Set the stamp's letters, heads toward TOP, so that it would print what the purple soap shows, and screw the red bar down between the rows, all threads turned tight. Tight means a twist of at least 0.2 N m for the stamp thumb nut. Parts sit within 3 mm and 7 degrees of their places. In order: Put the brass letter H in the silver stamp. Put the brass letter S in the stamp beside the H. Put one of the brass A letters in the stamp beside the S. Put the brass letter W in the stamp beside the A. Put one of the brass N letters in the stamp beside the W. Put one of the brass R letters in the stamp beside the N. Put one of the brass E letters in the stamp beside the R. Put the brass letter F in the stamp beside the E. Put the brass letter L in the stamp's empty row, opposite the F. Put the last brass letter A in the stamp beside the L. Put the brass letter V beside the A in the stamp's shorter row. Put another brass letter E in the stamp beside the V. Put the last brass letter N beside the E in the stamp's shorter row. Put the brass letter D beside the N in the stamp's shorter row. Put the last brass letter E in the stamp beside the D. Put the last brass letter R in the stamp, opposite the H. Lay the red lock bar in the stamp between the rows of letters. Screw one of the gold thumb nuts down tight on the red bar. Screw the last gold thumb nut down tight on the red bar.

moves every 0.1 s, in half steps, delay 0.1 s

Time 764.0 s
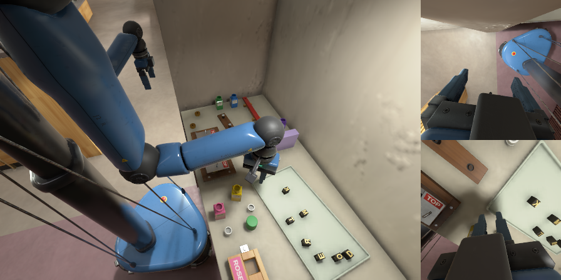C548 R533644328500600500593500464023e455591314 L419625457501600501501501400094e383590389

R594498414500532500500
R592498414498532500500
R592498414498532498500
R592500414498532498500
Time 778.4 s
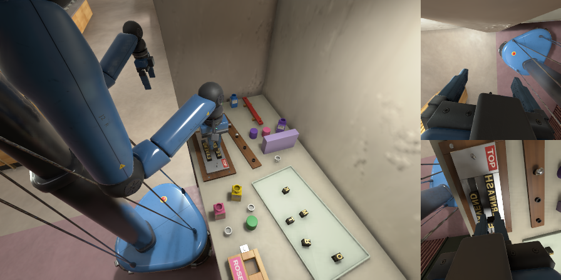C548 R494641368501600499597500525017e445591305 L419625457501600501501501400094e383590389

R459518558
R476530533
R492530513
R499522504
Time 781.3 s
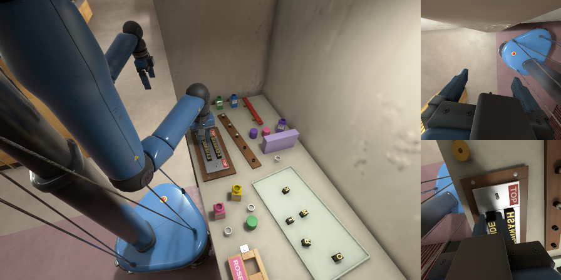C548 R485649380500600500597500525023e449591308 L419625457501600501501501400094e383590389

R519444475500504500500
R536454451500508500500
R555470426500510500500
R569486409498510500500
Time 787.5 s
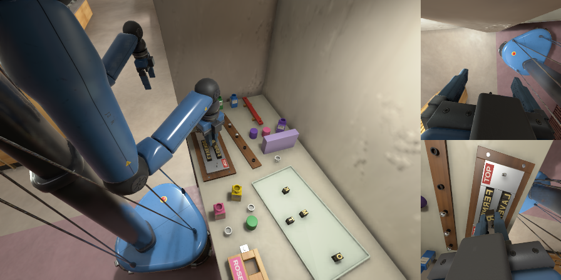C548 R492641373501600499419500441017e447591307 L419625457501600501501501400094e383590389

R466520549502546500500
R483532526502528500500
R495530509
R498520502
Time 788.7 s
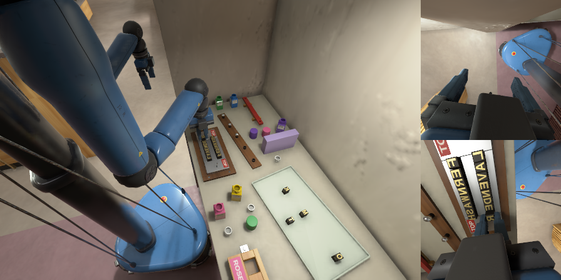C548 R484648384500600500403500475017e450591311 L419625457501600501501501400094e383590389

R500508500
R500510502
R500508502
R500506500
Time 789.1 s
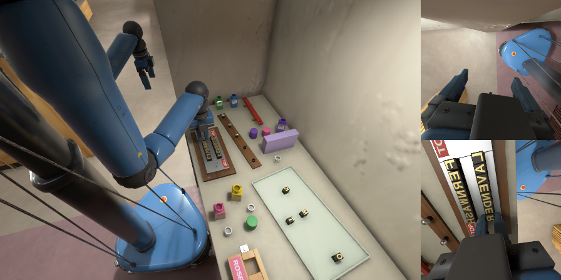C548 R484650383500600500403500475017e450591311 L419625457501600501501501400094e383590389

R500506500
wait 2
R500500500500500500510
R500500500500500500506
hold
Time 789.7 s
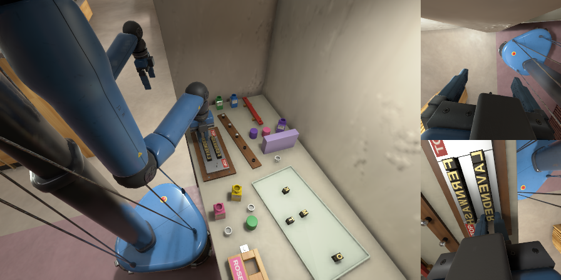C548 R484651383500600500403500475017e450591311 L419625457501600501501501400094e383590389

hold
R500498500
R500490500
R500482500
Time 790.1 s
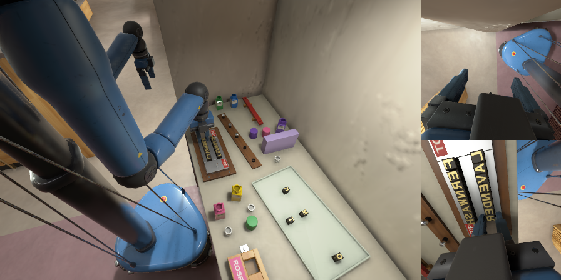C548 R484651383500600500403500475023e450591311 L419625457501600501501501400094e383590389

R502472500
R508468503
R526478511
R545492521500502500509
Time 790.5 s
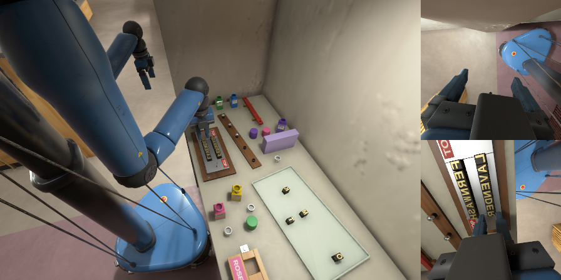C548 R485646384500600500403500475023e450591311 L419625457501600501501501400094e383590389

R571500533
R592500543
R603500547
R607500549
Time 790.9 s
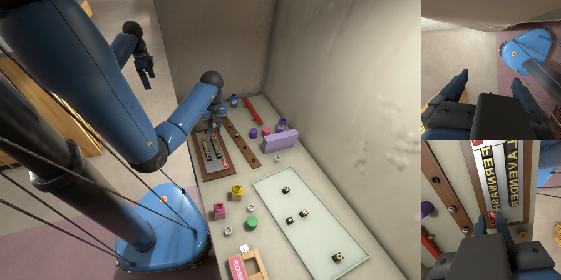C548 R499645390500600500403500475024e457591322 L419625457501600501501501400094e383590389

R609498551
R609498551
R609498551
R605498547
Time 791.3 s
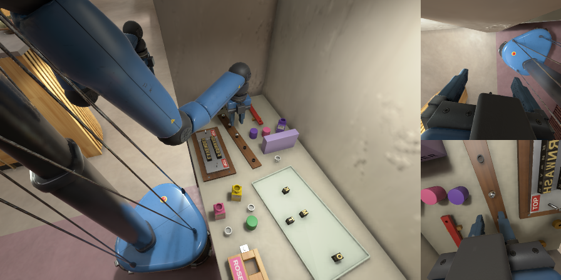C548 R523645401500600500403500475032e473585339 L419625457501600501501501400094e383590389

R594498543
R577500537
R552504526
R528508515
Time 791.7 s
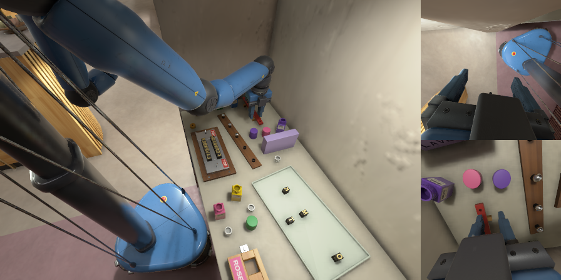C548 R544645410500600500403500475032e490573353 L419625457501600501501501400094e383590389

R511514505
R502514500
hold
R500502500
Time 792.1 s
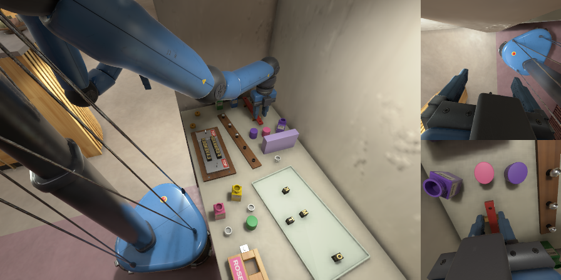C548 R548648412500600500403500475032e494568357 L419625457501600501501501400094e383590389

hold
hold
R498504502
R496510502
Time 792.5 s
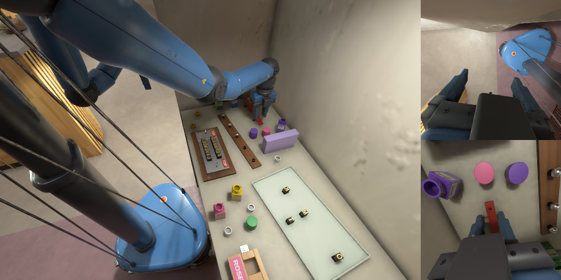C548 R548648412500600500403500475032e494568357 L419625457501600501501501400094e383590389

R498516500
R498522500
R500520500
R500514500500498500468
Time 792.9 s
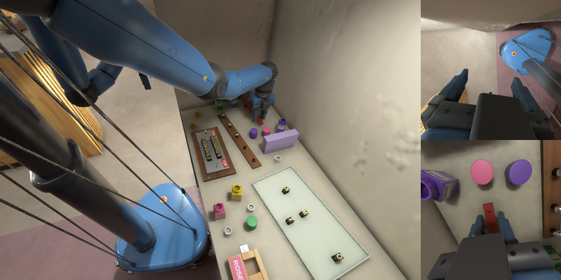C548 R548652413500600500403500475032e495567358 L419625457501600501501501400094e383590389

hold
R500502500
R500500500
hold
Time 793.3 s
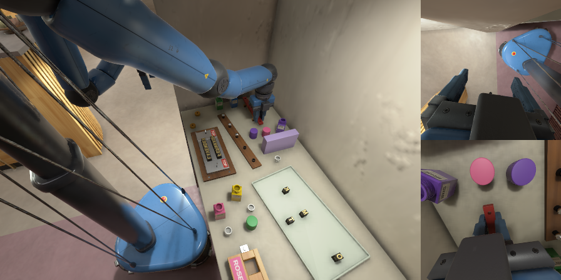C548 R548654413500600500403500475020e496566359 L419625457501600501501501400094e383590389

hold
R500498500
R500492500
R500482500
R500460500
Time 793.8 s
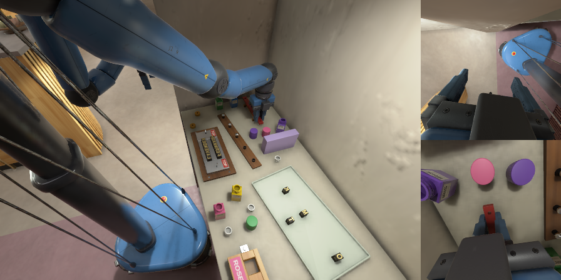C548 R548652413500600500403500475020e496566359 L419625457501600501501501400094e383590389

R498438498
R491430489
R479438474
R457460449
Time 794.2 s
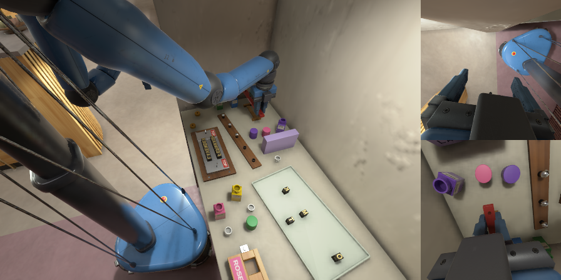C548 R546640411501600500403501475020e492571355 L419625457501600501501501400094e383590389

R438480427
R424494409
R417500402
R412502396
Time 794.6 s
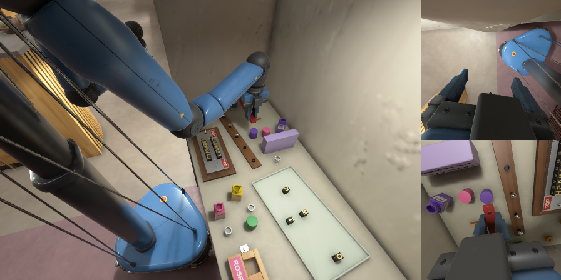C548 R533635395501600500403501475020e478583340 L419625457501600501501501400094e383590389

R413502398
R415502398
R415502398
R417502402
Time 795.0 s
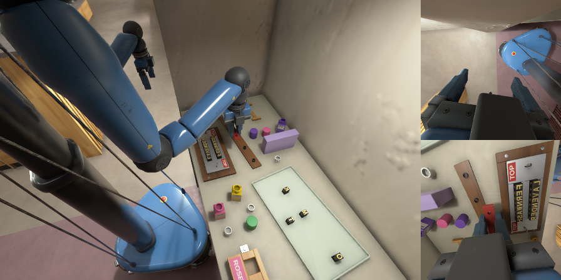C548 R514635372501600500403501475020e459591320 L419625457501600501501501400094e383590389

R424506409
R440522427
R458536451
R477534475
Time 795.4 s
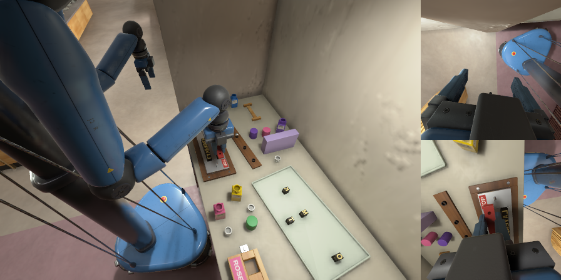C548 R499639355500600500403501475020e440590304 L419625457501600501501501400094e383590389

R493524491
R500512500
hold
hold
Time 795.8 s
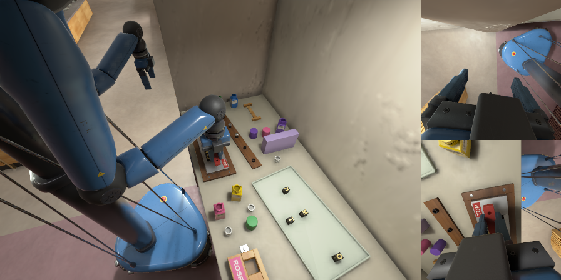C548 R497643353500600500403500475020e436589300 L419625457501600501501501400094e383590389

hold
hold
R500504498
R500508498
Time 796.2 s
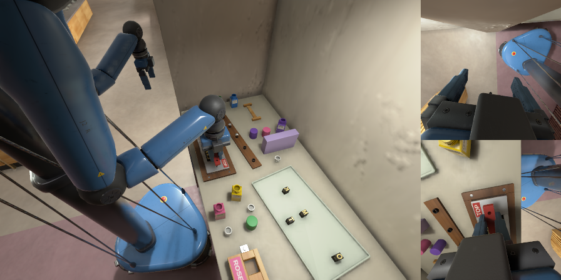C548 R497643353500600500403500475020e436589300 L419625457501600501501501400094e383590389

R500510500
R500510500
R500508500
R500510500
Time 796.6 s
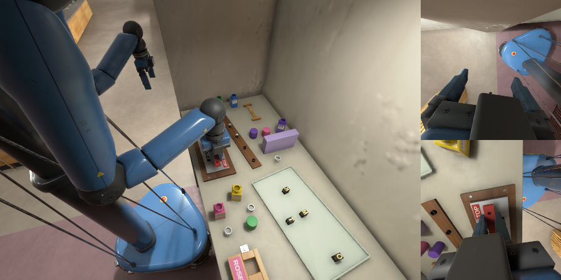C548 R497646352500600500403500475020e436589300 L419625457501600501501501400094e383590389

R500510500
R500510500
R500508500
R500508500
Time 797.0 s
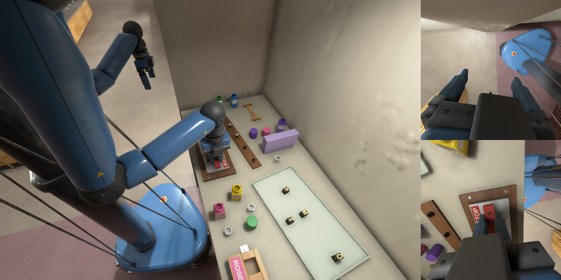C548 R497648352500600500403500475020e436589300 L419625457501600501501501400094e383590389

hold
R502502500
R500502502
hold
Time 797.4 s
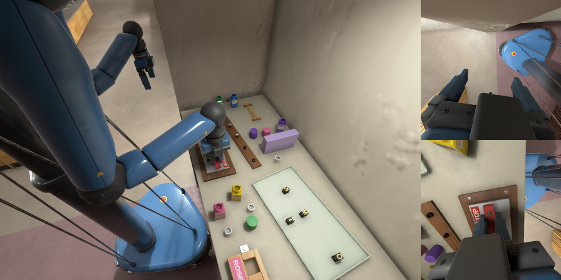C548 R497649353500600500403500475020e436589300 L419625457501600501501501400094e383590389

R498502500
R496500499
hold
R499498496
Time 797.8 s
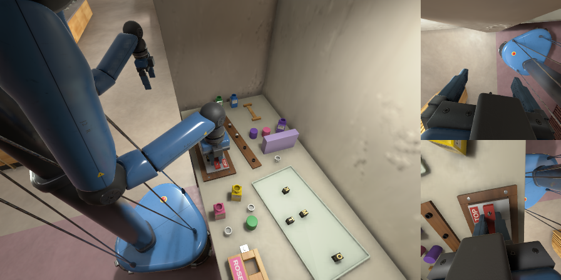C548 R497649353500600500403500475020e436589300 L419625457501600501501501400094e383590389

R501498496500500502500
R504500498
R504500499
hold
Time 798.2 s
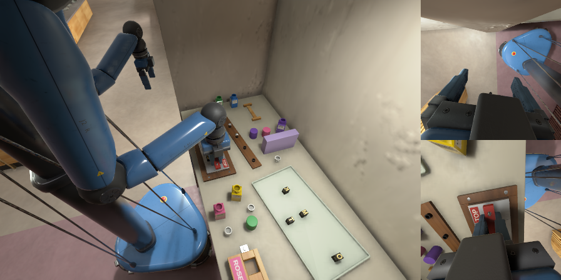C548 R497649352500600500403500475020e436589301 L419625457501600501501501400094e383590389

R500502500
R498508500
R498510500
R500506500
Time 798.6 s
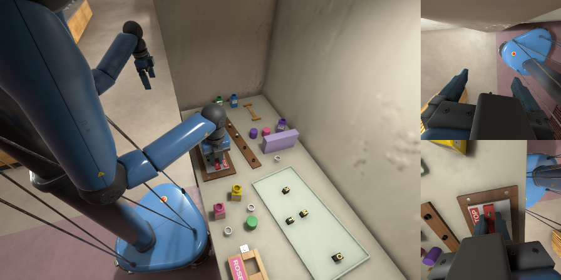C548 R497651352500600500403500475020e436589301 L419625457501600501501501400094e383590389

R500502500
hold
hold
R500502498500500500510
R500502498500500500508
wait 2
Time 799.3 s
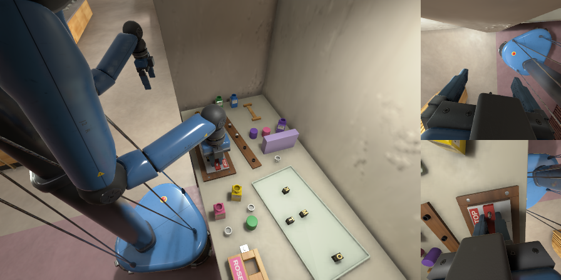C548 R497651352500600500403500475020e436589300 L419625457501600501501501400094e383590389

R500500500
hold
R500494500
R500488500
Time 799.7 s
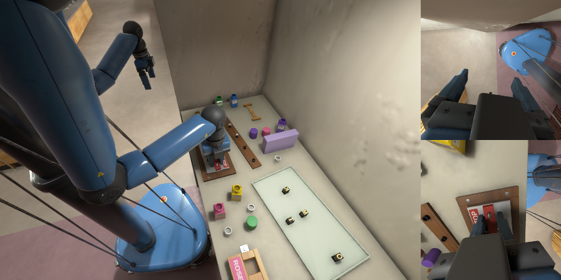C548 R497651352500600500403500475028e436589300 L419625457501600501501501400094e383590389

R498476500
R500462500
R499462504500494500500
R497474510500484500500
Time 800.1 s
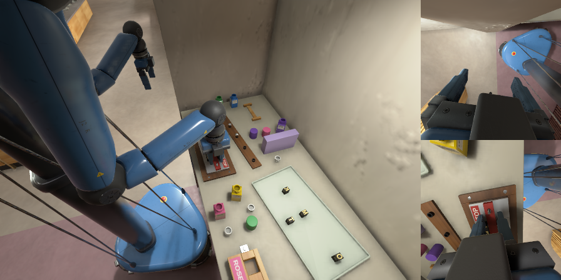C548 R497646352500600500403500475028e436589300 L419625457501600501501501400094e383590389

R493488527500462500500
R486496550500432500500
R479500575500412500507
R476500596500402500500
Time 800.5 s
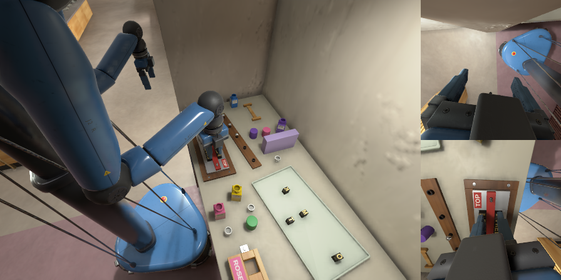C548 R495643358500600500415500447028e440590301 L419625457501600501501501400094e383590389

R471500606500400502500
R469498609500398502500
R469498609500398502500
R470500611502398502500
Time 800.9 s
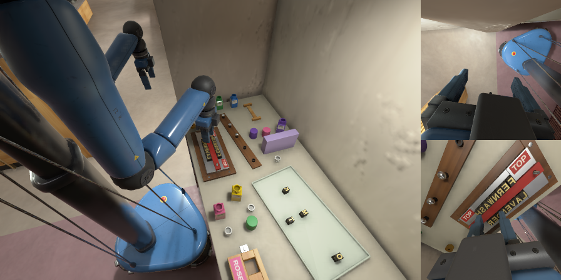C548 R489643381500600499475499403035e450591311 L419625457501600501501501400094e383590389

R470500611502398502500
R470498611502400500500
R471498608502400500500
R471498606500398502500
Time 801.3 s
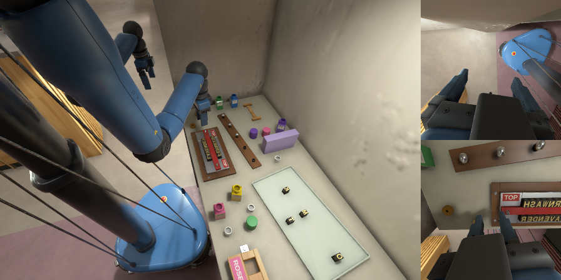C548 R482643405500600500550500413035e457590330 L419625457501600501501501400094e383590389

R474500594500402502500
R479504575502410500500
R486514550502428500500
R493530527502458500500
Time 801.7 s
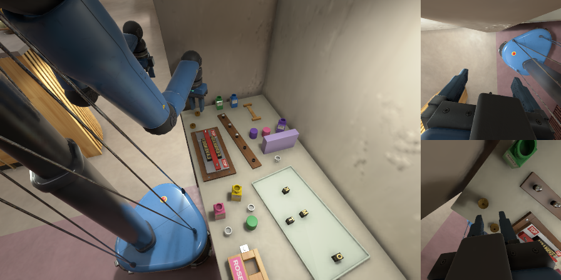C548 R477643426500600500595500470035e459584348 L419625457501600501501501400094e383590389

R497534510502482500500
R499526504500494500500
R500514502
R500506500
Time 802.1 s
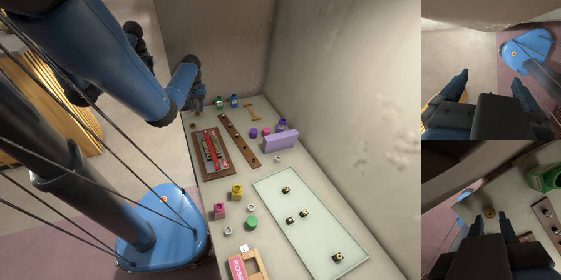C548 R476649430500600500599500490035e460582352 L419625457501600501501501400094e383590389

hold
R500500498
hold
hold
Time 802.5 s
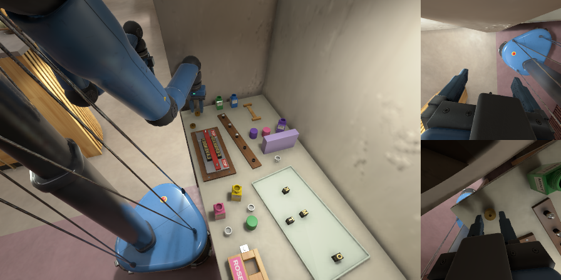C548 R476650430500600500599500490035e460582352 L419625457501600501501501400094e383590389

R498504500
R498512502
R498518502
R498522500
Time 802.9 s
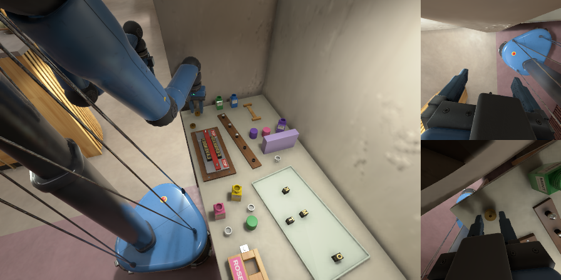C548 R476651430500600500599500490035e460582352 L419625457501600501501501400094e383590389

R498520500
R500514500502500500465
R500508500
hold
